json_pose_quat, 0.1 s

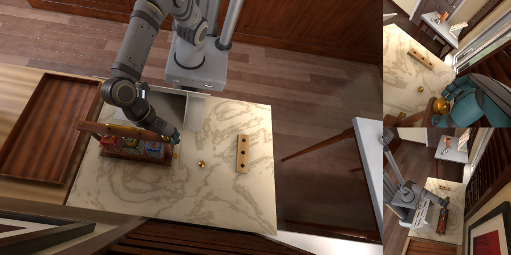R 514 -19 253, 0 0 -100, 31 95 0, 35, tips 12 15 104, 20 63 105, 5 64 105. Base. Camera 706 44 802, -39 2 -92, -13 99 8
{"arm": {"position": [0.514, -0.019, 0.253], "rotation": [0.001, 0.155, 0.988, -0.001], "gripper": 0.035, "thumb": [0.012, 0.015, 0.104], "index": [0.020, 0.063, 0.105], "middle": [0.005, 0.064, 0.105]}, "base": [0.000, 0.000, 0.000]}

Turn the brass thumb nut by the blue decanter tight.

{"arm": {"position": [0.514, -0.019, 0.254], "rotation": [0.000, 0.158, 0.987, -0.001], "gripper": 0.029, "thumb": [0.012, 0.020, 0.104], "index": [0.020, 0.058, 0.105], "middle": [0.005, 0.059, 0.105]}}
